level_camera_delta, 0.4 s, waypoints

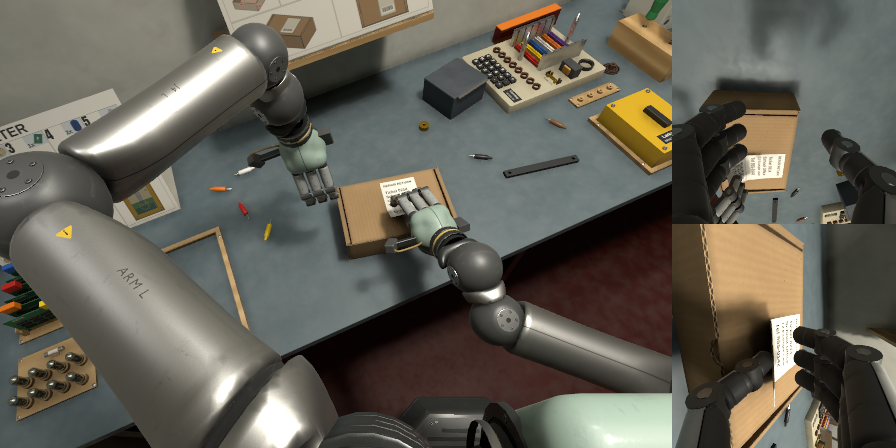R 74 660 421, -32 51 80, -14 -86 50, 18, tips 0 -19 145, 23 17 147, 0 17 147, -23 17 146. L -98 595 466, 11 98 14, -18 -12 98, 70, tips 0 45 145, 23 -42 147, 0 -43 147, -23 -42 147. Base. Camera 763, -9 85 51, 99 11 0

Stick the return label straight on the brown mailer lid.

R500498502500500500513t500491499i500508500m500508500r500508500 L582519555495500510501t500500500i500500500m500500500r500500500 B500500500
